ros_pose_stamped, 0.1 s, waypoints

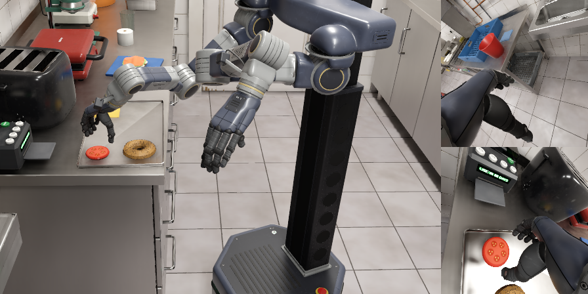R 633 -118 62, 0 -1 -100, 61 -79 1, 67, tips 13 6 124, 21 88 125, 4 88 125, -13 88 122, -27 90 109. L 461 390 263, 0 0 -100, -90 -43 0, 96, tips 15 12 123, 21 -106 124, 4 -106 125, -13 -107 122, -28 -104 102. Base. Camera 878 1238 861, -37 -77 -53, -91 41 4
right_pose: {position: {x: 0.6330, y: -0.1185, z: 0.0623}, orientation: {x: 0.946, y: 0.323, z: -0.002, w: 0.004}}
right_gripper: {position: 0.0673}
right_thumb: {thumb_x: 0.0131, thumb_y: 0.0057, thumb_z: 0.1240}
right_index: {index_x: 0.0213, index_y: 0.0884, index_z: 0.1253}
right_middle: {middle_x: 0.0044, middle_y: 0.0876, middle_z: 0.1254}
right_ring: {ring_x: -0.0126, ring_y: 0.0884, ring_z: 0.1216}
right_little: {little_x: -0.0272, little_y: 0.0899, little_z: 0.1089}
left_pose: {position: {x: 0.4611, y: 0.3898, z: 0.2626}, orientation: {x: 0.845, y: -0.536, z: 0.001, w: 0.001}}
left_gripper: {position: 0.0960}
left_thumb: {thumb_x: 0.0151, thumb_y: 0.0120, thumb_z: 0.1231}
left_index: {index_x: 0.0211, index_y: -0.1057, index_z: 0.1242}
left_middle: {middle_x: 0.0040, middle_y: -0.1062, middle_z: 0.1253}
left_ring: {ring_x: -0.0125, ring_y: -0.1069, ring_z: 0.1216}
left_little: {little_x: -0.0281, little_y: -0.1044, little_z: 0.1022}
base: {forward: 0.0000, left: 0.0000, turn_left: 0.000}

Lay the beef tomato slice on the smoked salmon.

right_pose: {position: {x: 0.6403, y: -0.1018, z: 0.0599}, orientation: {x: 0.946, y: 0.324, z: 0.000, w: 0.002}}
right_gripper: {position: 0.0670}
right_thumb: {thumb_x: 0.0132, thumb_y: 0.0060, thumb_z: 0.1240}
right_middle: {middle_x: 0.0044, middle_y: 0.0878, middle_z: 0.1255}
right_ring: {ring_x: -0.0127, ring_y: 0.0885, ring_z: 0.1216}
right_little: {little_x: -0.0277, little_y: 0.0896, little_z: 0.1091}
left_pose: {position: {x: 0.4611, y: 0.3895, z: 0.2626}, orientation: {x: 0.841, y: -0.541, z: -0.001, w: -0.001}}
